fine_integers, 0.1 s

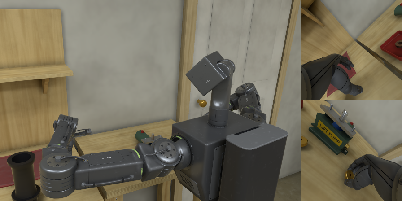R 440 -187 16, 0 0 -100, 100 -10 0, 18, tips 13 24 105, 20 55 106, 4 54 105, -8 36 47, -18 35 43. L 488 378 148, 0 0 -100, -99 11 0, 54, tips 13 -6 105, 20 -73 106, 5 -73 106, -8 -34 56, -18 -33 50. Base. Camera -557 687 777, 78 -53 -35, -55 -83 3
44006,-18726,1646,-23288,-21085,12,1783,1299,2425,10468,2041,5549,10579,446,5387,10494,-824,3636,4687,-1820,3465,4309,48755,37767,14846,20995,-23363,91,5413,1290,-592,10460,1958,-7259,10572,550,-7271,10552,-848,-3394,5573,-1759,-3278,4998,0,0,0

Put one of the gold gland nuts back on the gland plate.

45089,-17821,4917,-23843,-20447,32,291,1500,4333,9863,1861,4457,10272,446,4520,10129,-830,3650,4655,-1759,3386,4336,48753,37767,14849,20996,-23364,89,5398,1288,-641,10463,1953,-7193,10573,545,-7202,10552,-852,-3396,5494,-1731,-3281,5012,-6,6,1
